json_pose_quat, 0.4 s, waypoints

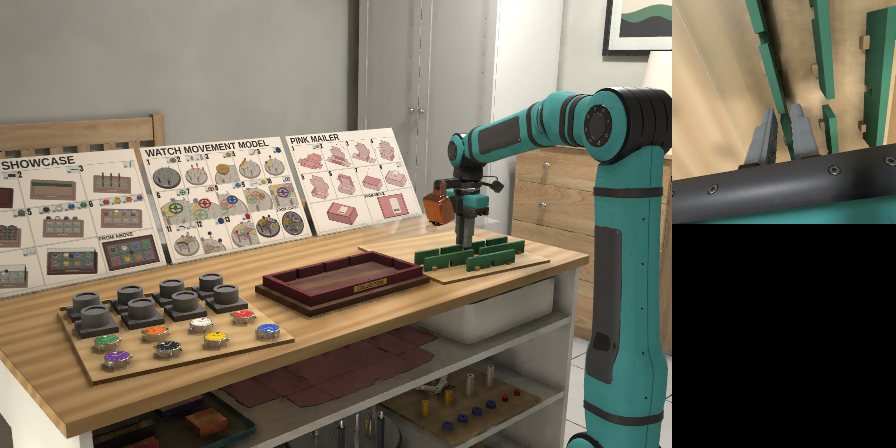R 464 -442 48, 0 1 -100, -84 54 0, 16. Base. Camera 47 1175 485, 42 -88 -23, -90 -43 1
{"arm": {"position": [0.464, -0.442, 0.048], "rotation": [0.002, -0.480, 0.877, 0.002], "gripper": 0.016}, "base": [0.000, 0.000, 0.000]}

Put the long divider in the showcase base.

{"arm": {"position": [0.464, -0.442, 0.035]}}
